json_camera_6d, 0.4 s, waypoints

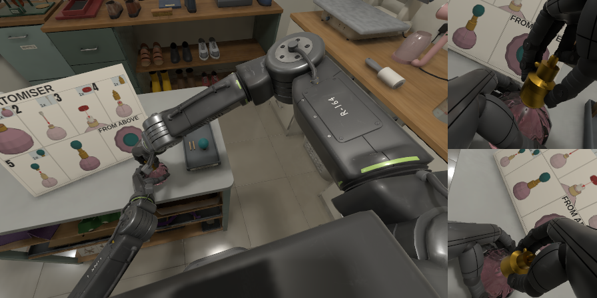R -226 45 553, 1 58 81, -93 -30 23, 22, tips 11 22 104, 20 57 105, 6 55 105, -8 33 51, -17 33 46. L -226 71 600, 38 -38 84, 90 35 -25, 67, tips 12 2 104, 18 -74 106, 4 -80 106, -10 -78 102, -24 -74 92. Base. Camera 568, 0 -57 -82
{"right": {"position": [-0.226, 0.045, 0.553], "rotation": [-0.378, 0.758, -0.532, -0.926, -0.300, 0.230], "gripper": 0.022, "thumb": [0.011, 0.022, 0.104], "index": [0.020, 0.057, 0.105], "middle": [0.006, 0.055, 0.105], "ring": [-0.008, 0.033, 0.051], "little": [-0.017, 0.033, 0.046]}, "left": {"position": [-0.226, 0.071, 0.600], "rotation": [0.202, -0.853, -0.481, 0.901, 0.355, -0.251], "gripper": 0.067, "thumb": [0.012, 0.002, 0.104], "index": [0.018, -0.074, 0.106], "middle": [0.004, -0.080, 0.106], "ring": [-0.010, -0.078, 0.102], "little": [-0.024, -0.074, 0.092]}, "base": [0.000, 0.000, 0.000]}

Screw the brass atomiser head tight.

{"right": {"position": [-0.227, 0.044, 0.554], "rotation": [-0.955, 0.242, -0.172, -0.297, -0.780, 0.550], "gripper": 0.007, "thumb": [0.015, 0.044, 0.096], "index": [0.018, 0.045, 0.102], "middle": [0.005, 0.043, 0.101], "ring": [-0.008, 0.033, 0.049], "little": [-0.017, 0.033, 0.044]}, "left": {"position": [-0.227, 0.070, 0.602], "rotation": [0.064, -0.885, -0.461, 0.991, 0.112, -0.077], "gripper": 0.052, "thumb": [0.011, -0.022, 0.104], "index": [0.016, -0.062, 0.106], "middle": [0.004, -0.072, 0.105], "ring": [-0.010, -0.073, 0.103], "little": [-0.023, -0.073, 0.092]}, "base": [0.000, 0.000, 0.000]}
